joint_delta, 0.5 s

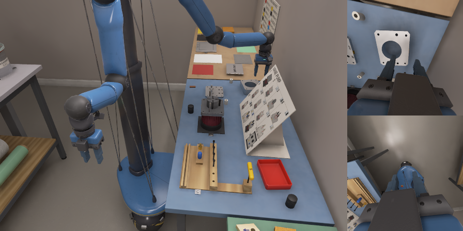R joints 62 -1 112 0 -111 0, 238 -516 1002, 0 0 -100, -88 -47 0, 40. L joints 48 27 61 0 -89 72, 424 596 934, 0 0 -100, 87 49 0, 50. Torso joints 845. Base. Camera 872 -836 1650, -51 63 -59, 79 61 -3

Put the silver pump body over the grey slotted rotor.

R502500501501500498500 L507505463501533555500 B500500500
